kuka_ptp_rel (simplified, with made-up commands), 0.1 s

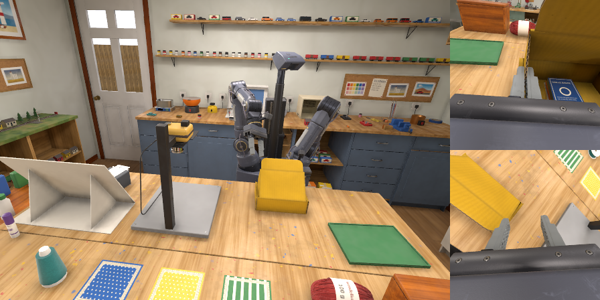R joints -82 12 -67 97 -13 44 -30, 507 -133 230, 62 12 -77, 62 -69 38, 50. L joints -24 35 3 134 -148 74 152, 509 83 87, 99 1 -14, 1 -100 0, 2. Torso joints 404. Base. Camera 1434 -185 627, -92 -9 -39, -11 99 3

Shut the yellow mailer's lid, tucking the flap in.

R: PTP_REL {A1 2.87, A2 2.31, A3 2.74, A4 -2.48, A5 2.07, A6 2.51, A7 -4.27}
L: GRIP(0.0)
